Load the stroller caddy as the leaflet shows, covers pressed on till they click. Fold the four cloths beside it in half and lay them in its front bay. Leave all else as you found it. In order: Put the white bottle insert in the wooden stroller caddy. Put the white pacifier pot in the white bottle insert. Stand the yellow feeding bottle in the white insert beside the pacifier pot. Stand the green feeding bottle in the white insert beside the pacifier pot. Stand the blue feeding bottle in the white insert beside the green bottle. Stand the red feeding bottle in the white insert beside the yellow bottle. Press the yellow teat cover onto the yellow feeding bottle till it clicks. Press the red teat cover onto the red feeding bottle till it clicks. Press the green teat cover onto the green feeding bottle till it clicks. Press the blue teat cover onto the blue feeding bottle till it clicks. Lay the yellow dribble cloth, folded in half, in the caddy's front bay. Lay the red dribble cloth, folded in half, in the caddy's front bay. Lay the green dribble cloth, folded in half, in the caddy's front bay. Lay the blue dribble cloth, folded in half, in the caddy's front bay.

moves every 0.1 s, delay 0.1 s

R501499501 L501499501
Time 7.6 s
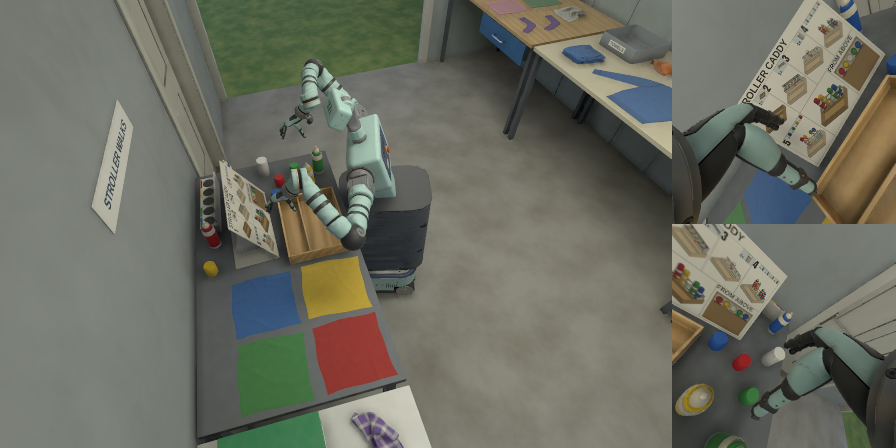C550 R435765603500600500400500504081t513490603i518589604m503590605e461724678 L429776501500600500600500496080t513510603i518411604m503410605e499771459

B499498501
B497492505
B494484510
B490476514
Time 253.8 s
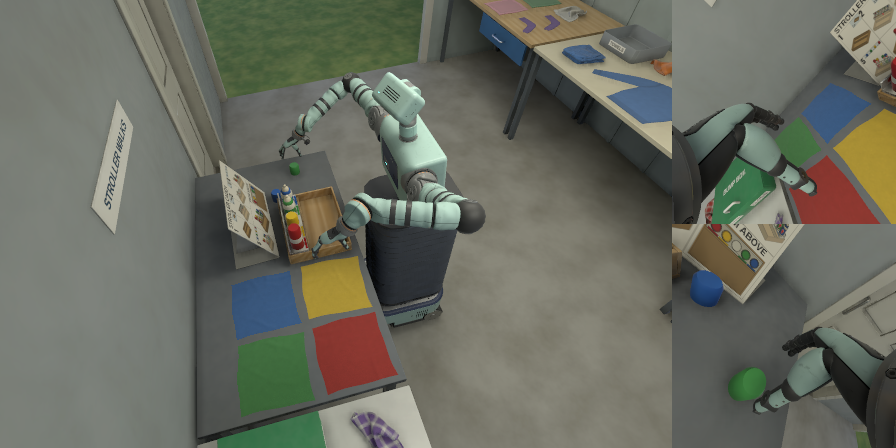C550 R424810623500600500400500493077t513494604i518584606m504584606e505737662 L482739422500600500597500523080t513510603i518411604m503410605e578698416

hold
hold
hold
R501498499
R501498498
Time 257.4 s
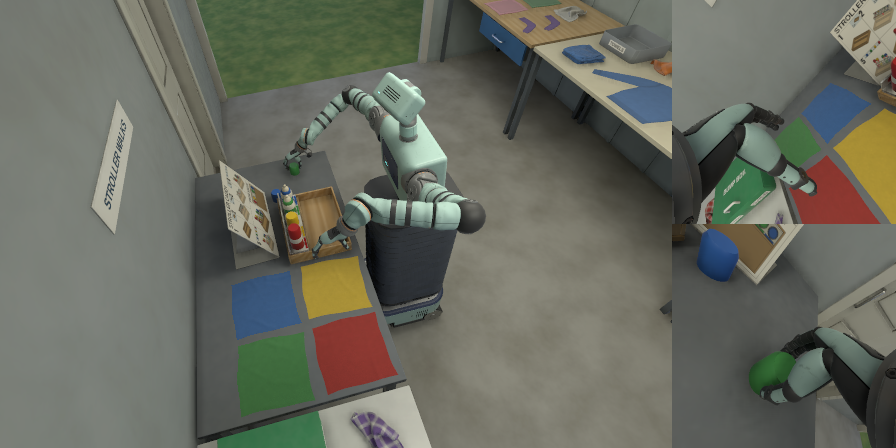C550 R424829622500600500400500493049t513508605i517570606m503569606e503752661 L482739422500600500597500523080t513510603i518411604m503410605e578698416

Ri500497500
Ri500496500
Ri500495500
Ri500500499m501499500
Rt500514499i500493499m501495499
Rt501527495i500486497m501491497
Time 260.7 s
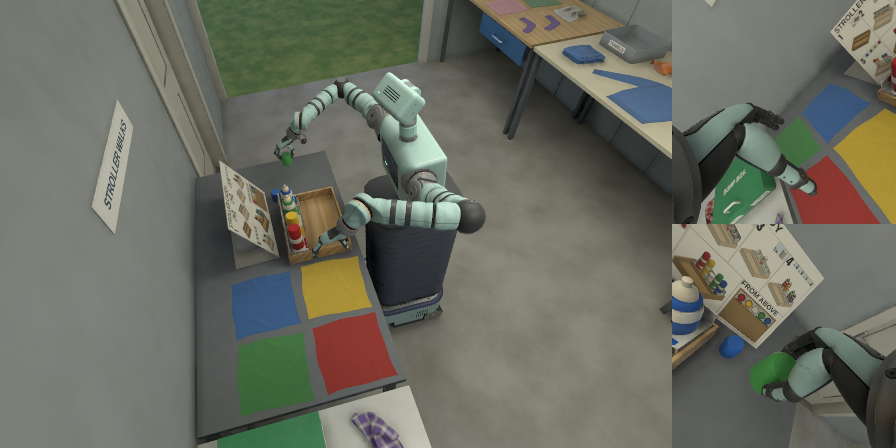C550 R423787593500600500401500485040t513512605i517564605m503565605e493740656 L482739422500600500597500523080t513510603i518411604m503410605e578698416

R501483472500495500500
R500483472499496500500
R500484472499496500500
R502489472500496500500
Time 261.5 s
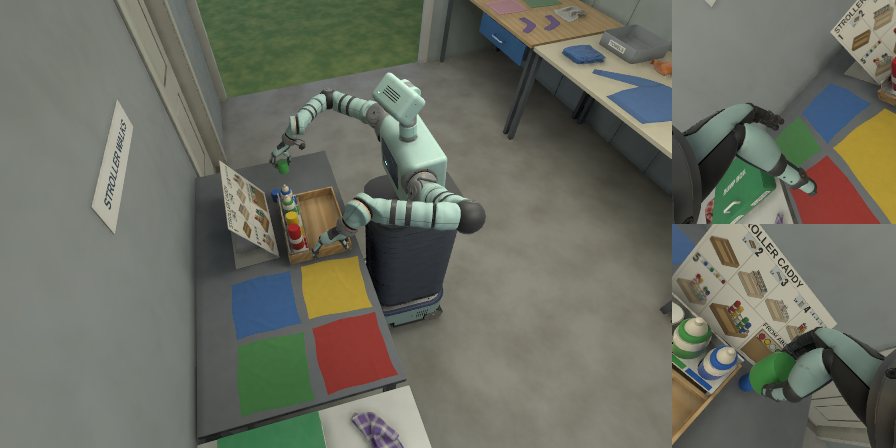C550 R423777568500600500404500474040t513512605i517564605m503565605e476744642 L482739422500600500597500523080t513510603i518411604m503410605e578697416

R503497470500498501500
R505498470
R507499469499499500500
R508500469
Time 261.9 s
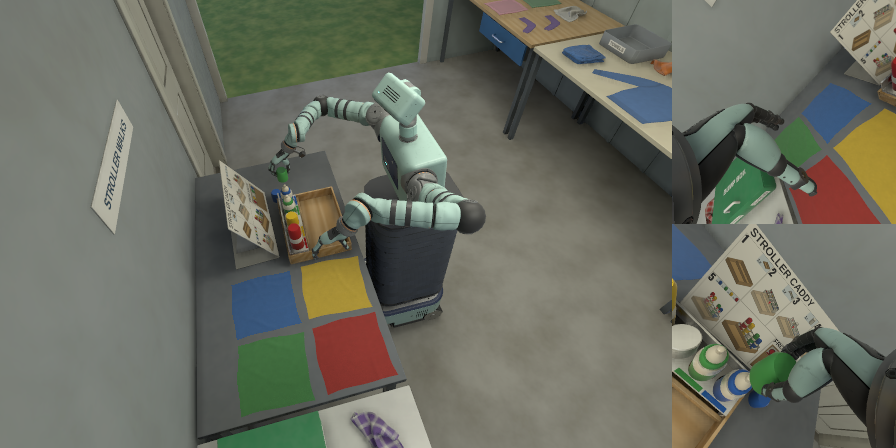C550 R424777552500600500404500471040t513512605i517564605m503565605e467746628 L482739422500600500597500523080t513510603i518411604m503410605e578697416

R509501470
R508505473
R507510479
R505512489
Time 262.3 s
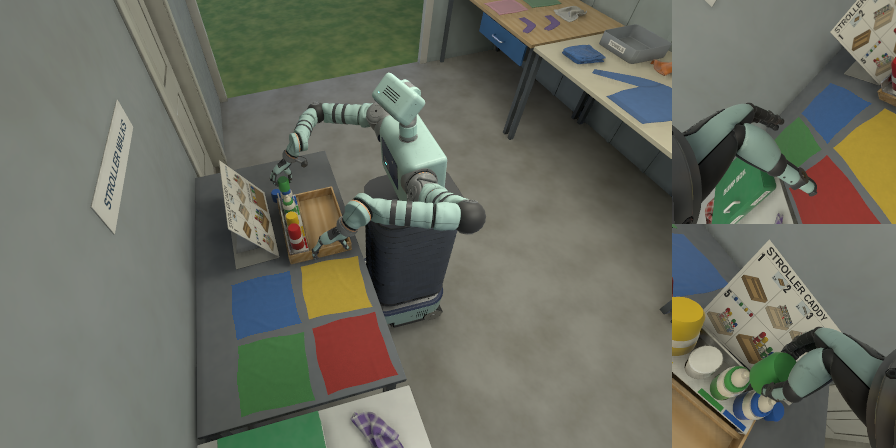C550 R427779539500600500404500471040t513512605i517564605m503565605e463748618 L482739422500600500597500523080t513510603i518411604m503410605e578697416

R502510498
R501506502
hold
R501499501
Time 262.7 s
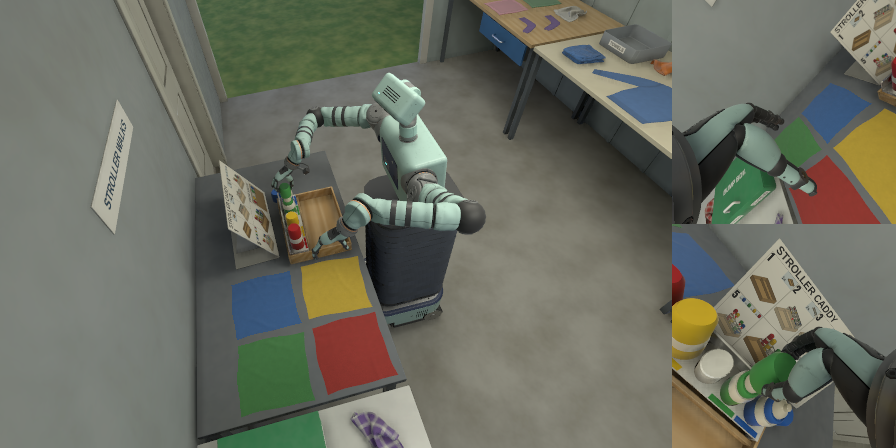C550 R428783537500600499404500471040t513512605i517564605m503565605e463750617 L482739422500600500597500523080t513510603i518411604m503410605e578697416

hold
hold
R500499501
R500499502501500500500
R501500502
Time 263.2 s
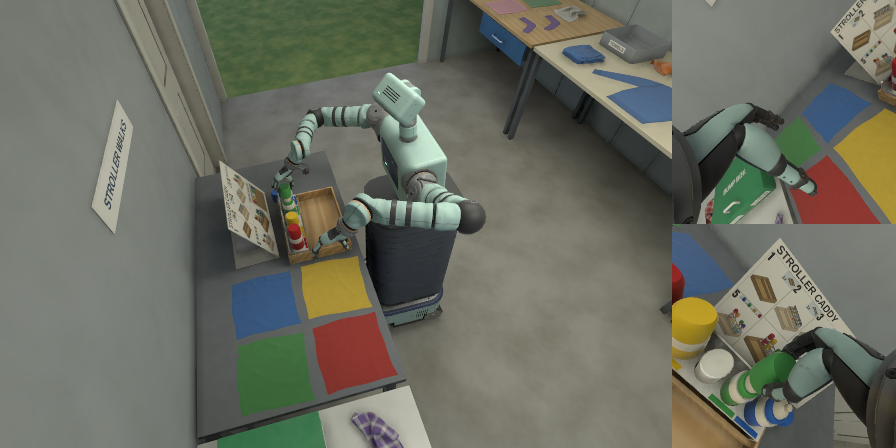C550 R427783537500600500404500471040t513512605i517564605m503565605e463750617 L482739422500600500597500523080t513510603i518411604m503410605e578697416

R501500501
R501501501
R501503501
R501504501
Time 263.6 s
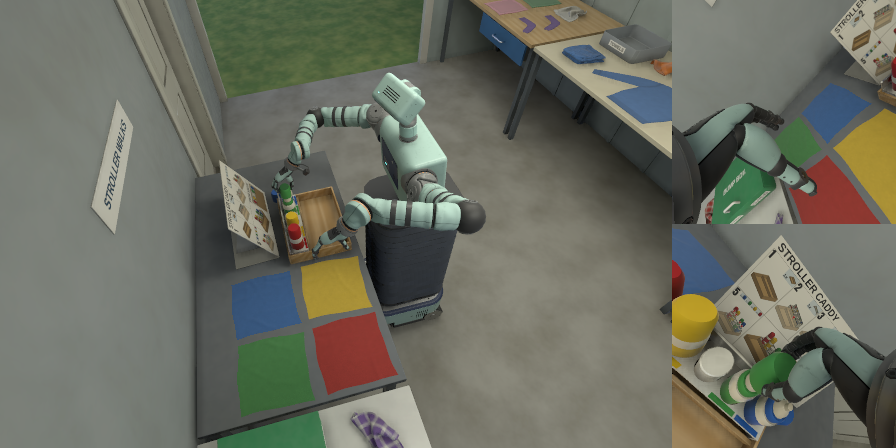C550 R427785537500600500404500471040t513512605i517564605m503565605e463751617 L482739422500600500597500523080t513510603i518411604m503410605e578697416

R500504501
R501504501
R501504501
R501504501
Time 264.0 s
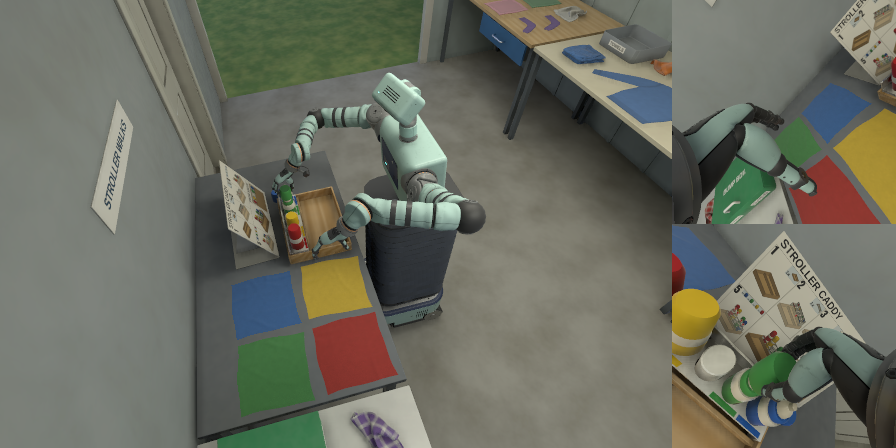C550 R427787537500600500404500471041t513511605i517565605m503565605e463752617 L482739422500600500597500523080t513510603i518411604m503410605e578697416

R501505501
R501505501
R501504501
R501504501
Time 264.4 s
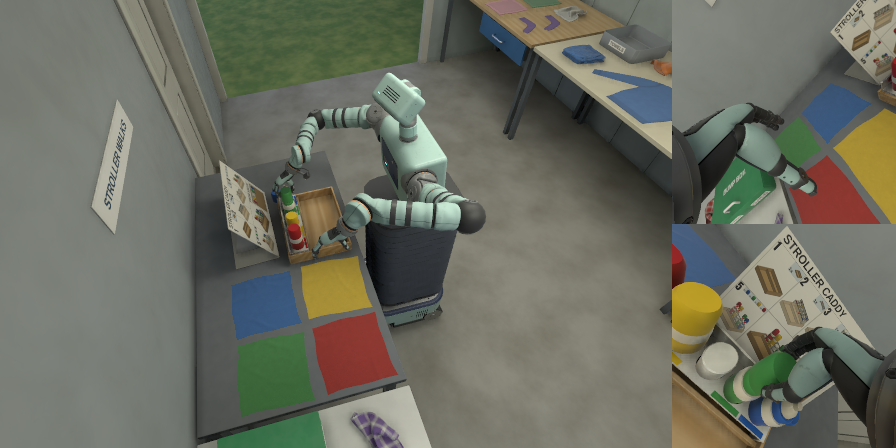C550 R427790537500600500404500471042t513510605i517565605m503565605e463754617 L482739422500600500597500523080t513510603i518411604m503410605e578697416

R501504501
R501504501
R501504501
R501504501
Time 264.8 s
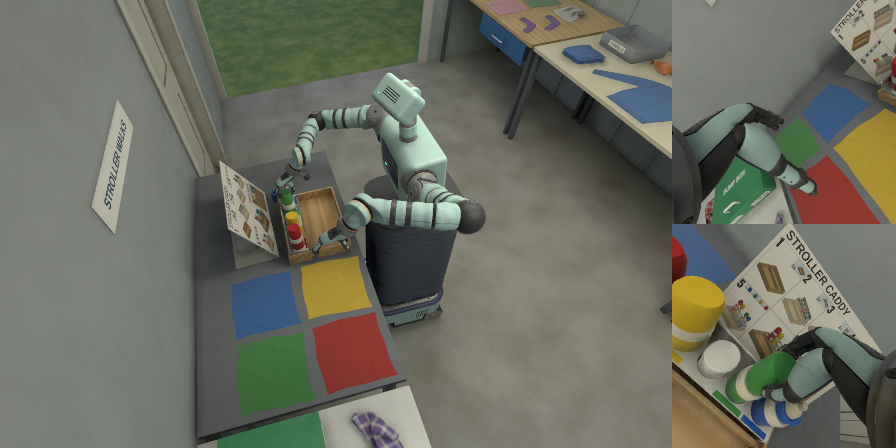C550 R427792537500600500404500471042t513510605i517565605m503565605e464756617 L482739422500600500597500523080t513510603i518411604m503410605e578697416

R501504501
R501504501
R501504501
R500504501
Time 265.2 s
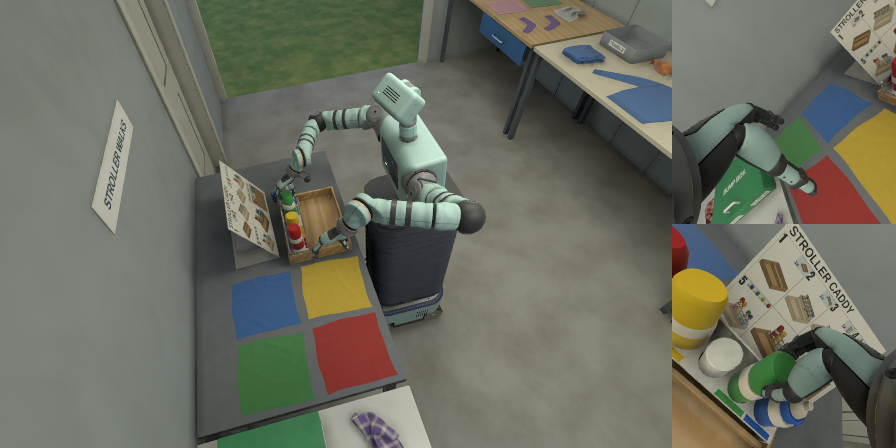C550 R427795537500600500404500471042t513510605i517565605m503565605e464757617 L482739422500600500597500523080t513510603i518411604m503410605e578697416

R500504501
R501506501
R500498501
R500497501
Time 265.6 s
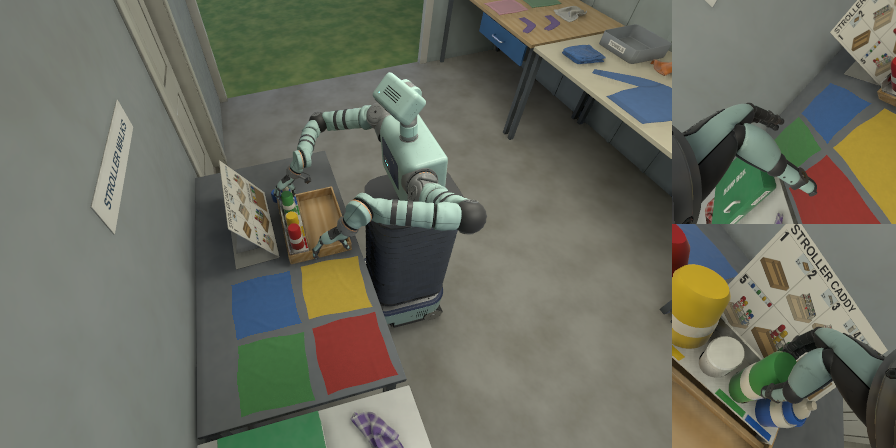C550 R428795537500600500404500471043t513510605i517565605m503565605e464757617 L482739422500600500597500523080t513510603i518411604m503410605e578698416

hold
hold
hold
hold
